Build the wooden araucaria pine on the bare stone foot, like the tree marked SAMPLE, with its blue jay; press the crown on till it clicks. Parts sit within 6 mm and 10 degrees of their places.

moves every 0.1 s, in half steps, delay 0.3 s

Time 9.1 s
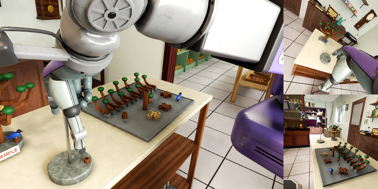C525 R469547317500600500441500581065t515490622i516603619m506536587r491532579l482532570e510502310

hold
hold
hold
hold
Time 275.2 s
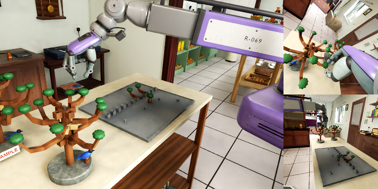C525 R456560413491599510406495467021t515530622i524565623m507565623r492532578l482532570e512514417

R555554605497582503500
R555558605497582503500
R555560605499582503500
R555560607498582501500
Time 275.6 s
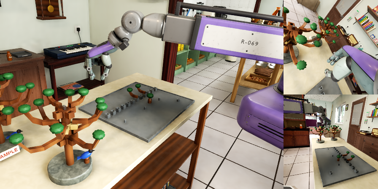C525 R466569433495599510402493519021t515530622i524565623m507565623r492532578l482532570e522523422

R555560607498584501500
R555562607498584501500
R553562606498582501500
R553562606498580501500
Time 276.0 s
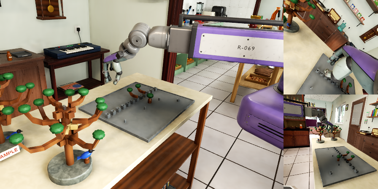C525 R477581456499600508431493572021t515530622i524565623m507565623r492532578l482532570e524532427

R550560605498580501500
R550560603498578501500
R547560602496576501500
R546560598496572501500
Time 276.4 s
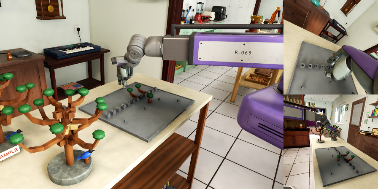C525 R486592474501600506471495596021t515530622i524565623m507565623r492532578l482532570e520541438

R540556594498568501500
R533554588498562501500
R524552581498554501500
R516548571496546500500
